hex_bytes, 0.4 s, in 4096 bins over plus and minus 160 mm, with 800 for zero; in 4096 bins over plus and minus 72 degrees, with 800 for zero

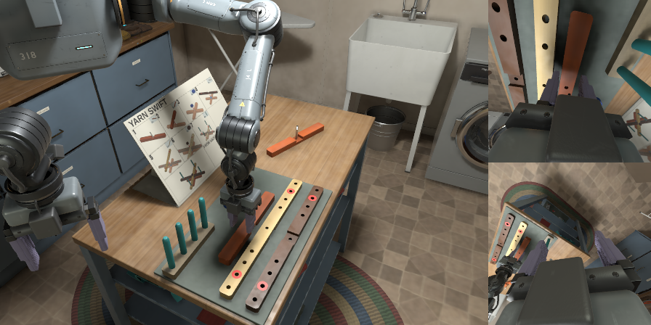R -294 458 381, 0 100 0, -94 0 -35, 94. L -27 728 681, 0 100 0, -88 0 47, 40. Base. Camera 789, -2 61 79, 100 3 0

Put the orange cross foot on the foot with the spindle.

80080080080080080000080B7FD92B80080080E940800800800
